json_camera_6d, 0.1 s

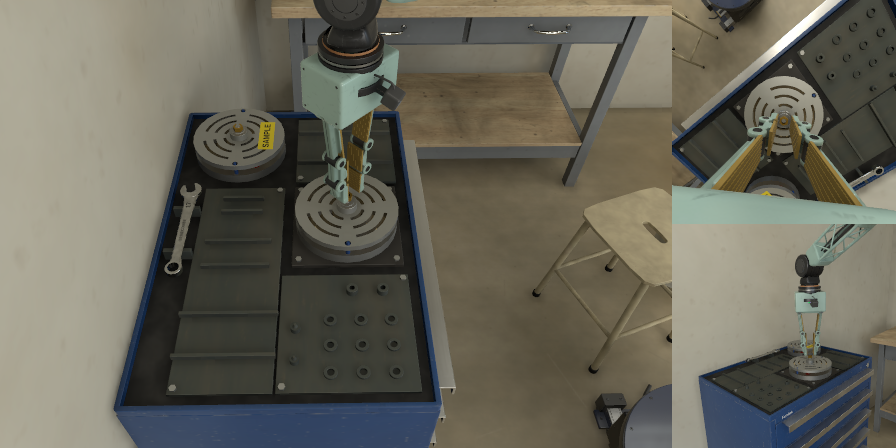R 19 -69 949, 0 67 74, -70 53 -48, 25. Camera 763, 0 -67 -74
{"arm": {"position": [0.019, -0.069, 0.949], "rotation": [0.715, 0.521, -0.466, -0.699, 0.529, -0.481], "gripper": 0.025}}

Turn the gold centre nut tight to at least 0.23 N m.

{"arm": {"position": [0.019, -0.066, 0.953], "rotation": [0.721, 0.516, -0.462, -0.693, 0.533, -0.485], "gripper": 0.025}}
